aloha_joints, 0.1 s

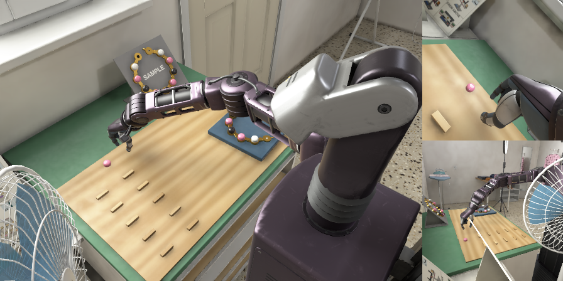R joints 82 22 -102 59 67 -42 41, 672 -95 62, 0 0 -100, 98 18 0, 19, tips 13 18 104, 13 61 105, 5 36 62, -8 34 55, -18 33 50. Torso joints 579. Base. Camera 17 268 793, 45 -54 -71, -77 -64 0
[1.425, 0.389, -1.777, 1.032, 1.168, -0.734, 0.710, 0.23, 0.013, 0.018, 0.104, 0.013, 0.061, 0.105, 0.005, 0.036, 0.062, -0.008, 0.034, 0.055, -0.018, 0.033, 0.050, 0.579, 0.000, 0.000, 0.000]

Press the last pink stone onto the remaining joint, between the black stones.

[1.393, 0.211, -1.755, 0.814, 1.169, -0.749, 0.711, 0.24, 0.013, 0.017, 0.104, 0.013, 0.060, 0.105, 0.005, 0.036, 0.062, -0.009, 0.034, 0.055, -0.018, 0.033, 0.050, 0.579, 0.000, 0.000, 0.000]
